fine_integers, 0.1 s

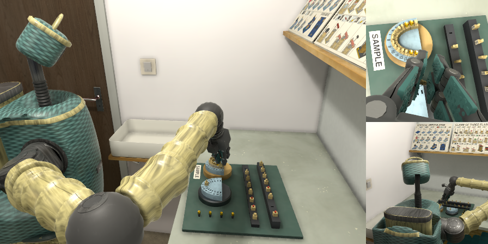R 678 -45 131, 25 41 -88, 86 -51 1, 12. Base. Camera 554 -885 646, -2 91 -40, 100 0 -4
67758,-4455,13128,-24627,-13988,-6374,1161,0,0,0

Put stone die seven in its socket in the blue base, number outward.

64331,-7484,12707,-25665,-12556,-6503,0,-12,0,-3
